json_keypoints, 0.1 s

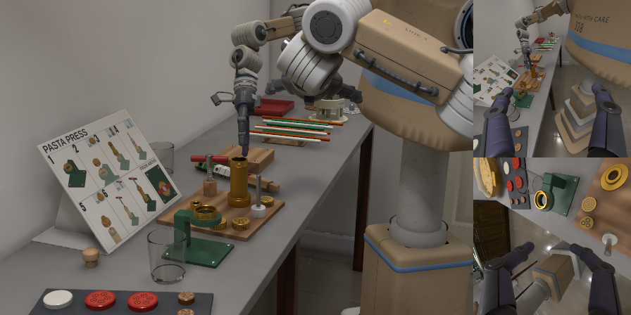R 340 -284 1131, 15 57 -81, -27 -76 -59, 59, tips 0 -38 146, 0 37 147. L 321 171 1358, -33 -87 -38, -93 37 -6, 126, tips 0 75 146, 0 -74 147. Base. Camera 662 1151 1583, -20 -93 -31, -98 21 0
{"right": {"points": [321.2, -352.8, 1227.8, 350.3, -254.4, 1154.2, 329.0, -314.2, 1107.9], "thumb": [0.0, -37.9, 146.1], "index": [0.0, 37.3, 146.8]}, "left": {"points": [360.6, 274.8, 1404.0, 253.8, 198.3, 1354.3, 389.0, 143.6, 1362.6], "thumb": [0.0, 74.6, 146.0], "index": [0.0, -74.1, 146.5]}, "base": [0.0, 0.0, 0.000]}

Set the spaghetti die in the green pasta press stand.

{"right": {"points": [328.4, -337.5, 1219.3, 355.4, -251.7, 1130.7, 333.1, -317.9, 1094.7], "thumb": [0.0, -37.5, 146.0], "index": [0.0, 37.6, 146.8]}, "left": {"points": [360.7, 275.0, 1403.9, 253.9, 198.6, 1354.1, 389.1, 143.8, 1362.6]}, "base": [0.0, 0.1, 0.001]}
